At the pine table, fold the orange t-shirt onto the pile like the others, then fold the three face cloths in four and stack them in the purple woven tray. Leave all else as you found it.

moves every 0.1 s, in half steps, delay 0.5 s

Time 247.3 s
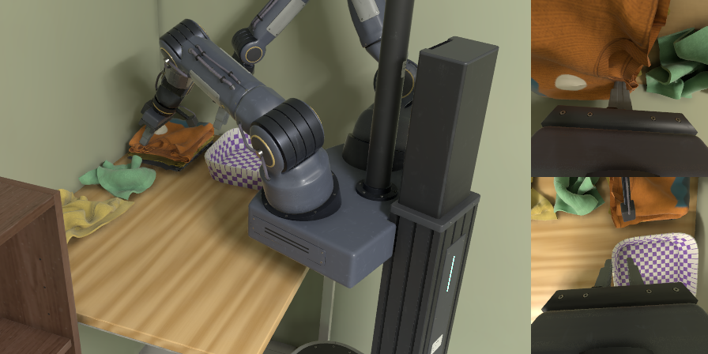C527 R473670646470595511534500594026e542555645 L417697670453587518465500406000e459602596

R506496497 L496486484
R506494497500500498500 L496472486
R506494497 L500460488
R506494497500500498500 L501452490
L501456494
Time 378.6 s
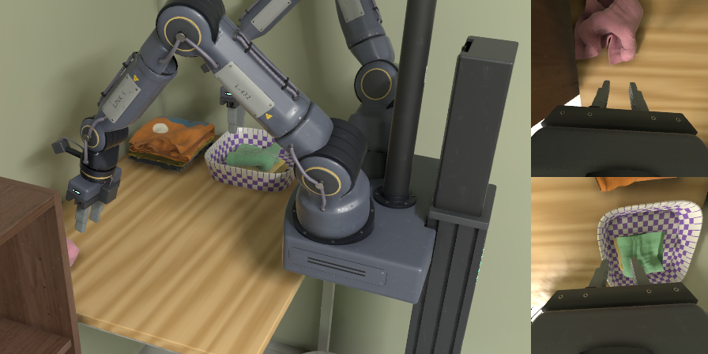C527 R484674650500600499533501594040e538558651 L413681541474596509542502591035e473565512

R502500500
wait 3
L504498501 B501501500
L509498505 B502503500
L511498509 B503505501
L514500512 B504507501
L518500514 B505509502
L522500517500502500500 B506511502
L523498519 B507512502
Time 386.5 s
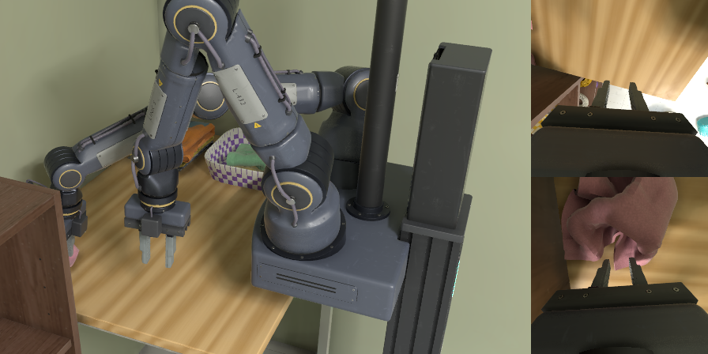C527 R398706541485599507518496598034e473620570 L455680509495600502598505483035e481551482

R502502502
R502508502
R504508501
R504506501
R502504502
R502506502
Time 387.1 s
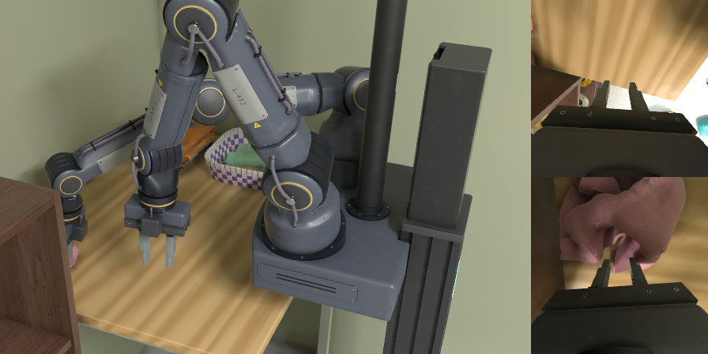C527 R398708541484598508515494599034e473622570 L455680509495600502598505483035e481551482

hold
hold
hold
R504504501498498500494
R504506503
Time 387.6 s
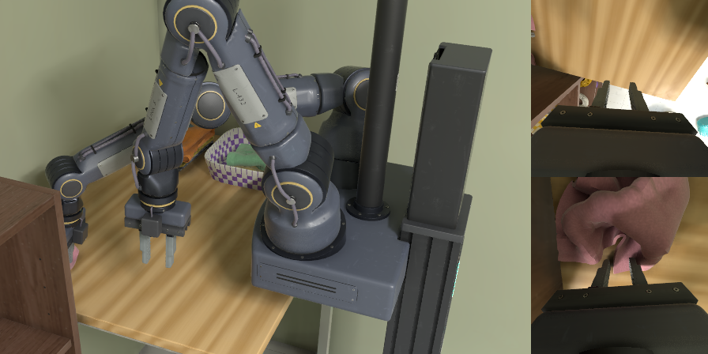C527 R398709541484598508515494599034e473624569 L455680509495600502598505483035e481551482

R503506508500500500489
R503504510
R505504509500500500486
R505506505
R505506507500500500496
R505504509
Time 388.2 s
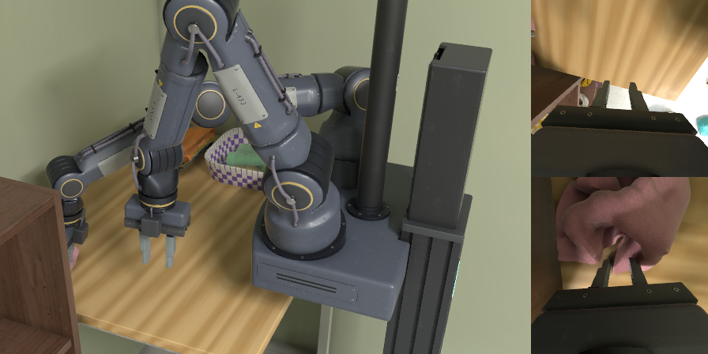C527 R398709541484598507514495599034e473624570 L455680509495600502598505483035e481552482

R505506509498500500493
R506506511500500500493
R507506509
hold
R505506505
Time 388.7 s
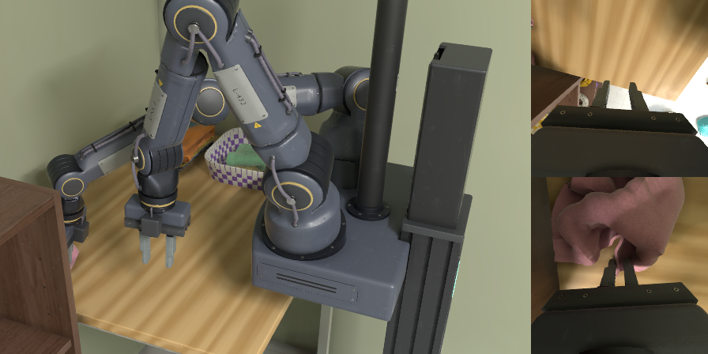C527 R398709543484598508514494599014e472622571 L455680509495600502598505483035e481552482

hold
hold
R504504503
hold
hold
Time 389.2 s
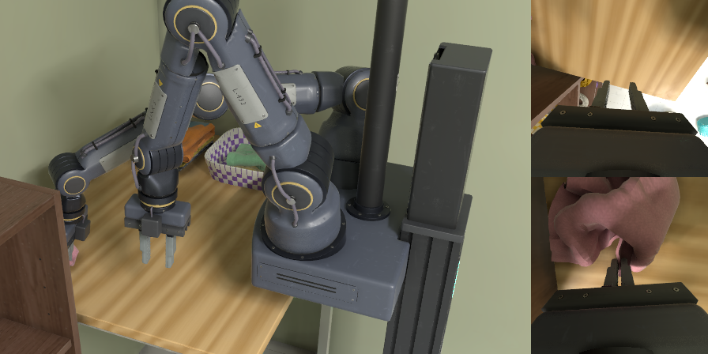C527 R398709544483598508514495599005e472620572 L455680509495600502598505483035e481552482

R506496503500498500500
R509494507500494498500
R513490508502490498500
R515486508502488498500
R517482508502484498500
R520486512502482498495
R522486513502480498500
R528486516501478496500
R533484520501474496500
